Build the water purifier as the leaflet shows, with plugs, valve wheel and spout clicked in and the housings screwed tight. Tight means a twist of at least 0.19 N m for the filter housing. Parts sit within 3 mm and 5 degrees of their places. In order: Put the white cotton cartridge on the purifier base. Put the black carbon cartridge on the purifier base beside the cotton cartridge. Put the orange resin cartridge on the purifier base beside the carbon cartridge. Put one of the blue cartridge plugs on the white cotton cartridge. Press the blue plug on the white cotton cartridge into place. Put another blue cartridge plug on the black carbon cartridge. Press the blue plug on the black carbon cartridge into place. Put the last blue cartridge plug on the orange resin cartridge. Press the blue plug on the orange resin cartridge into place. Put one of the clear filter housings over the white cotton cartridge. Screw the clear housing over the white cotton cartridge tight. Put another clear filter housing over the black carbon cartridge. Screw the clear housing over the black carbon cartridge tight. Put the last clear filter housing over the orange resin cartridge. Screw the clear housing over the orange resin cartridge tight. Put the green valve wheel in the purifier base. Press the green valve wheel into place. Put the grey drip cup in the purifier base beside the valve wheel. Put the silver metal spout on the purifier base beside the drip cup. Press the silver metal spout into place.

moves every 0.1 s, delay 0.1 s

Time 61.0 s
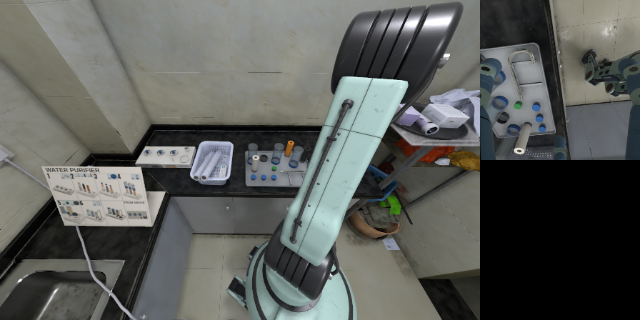C548 R596634359500600500438501421142t500418647i571541647m429541647e547518311 E448548

hold
R500497500
R499490501e500490499
R498482501e502480500
R498478502e504474500
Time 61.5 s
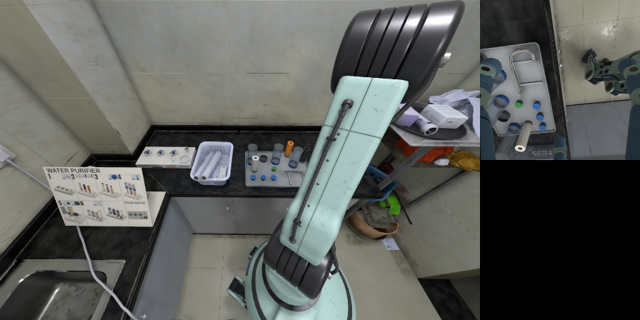C548 R595633360500600501438501421142t500418647i571541647m429541647e546519311 E448548

R499481501500500500500e505476501
R501487499e505482501
R503494497e503491500
hold
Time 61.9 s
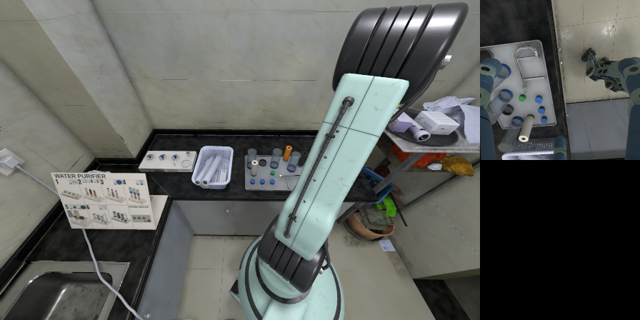C548 R595635360500600501438501421142t500418647i571541647m429541647e548518311 E448548

hold
hold
hold
hold
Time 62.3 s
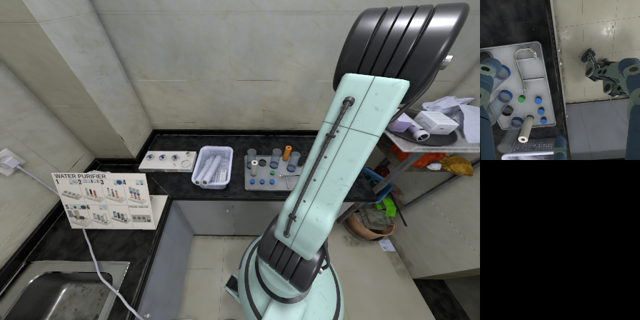C548 R595635360500600501438501421142t500418647i571541647m429541647e548517312 E448548

B502502495
B506505486
B510509475
B514512465
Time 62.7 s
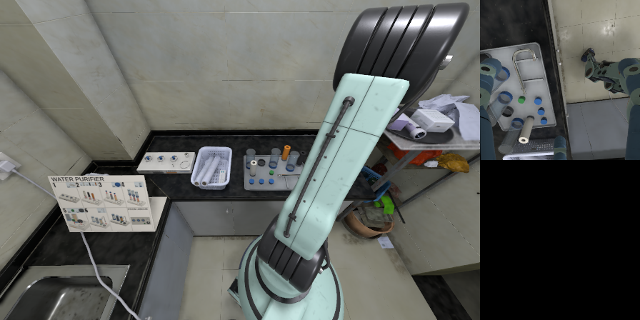C548 R595635360500600501438500421142t500418647i571541647m429541647e548517312 E448548

B518515456
B521518448
B524520441
B527522433
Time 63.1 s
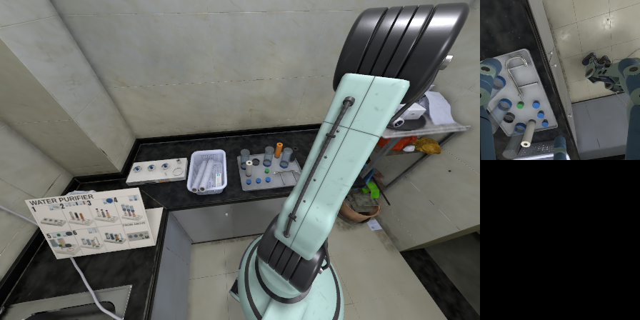C548 R595635360500600501438501421142t500418647i571541647m429541647e548517311 E448548

B529523429
B530524425
B532525422
B533526421
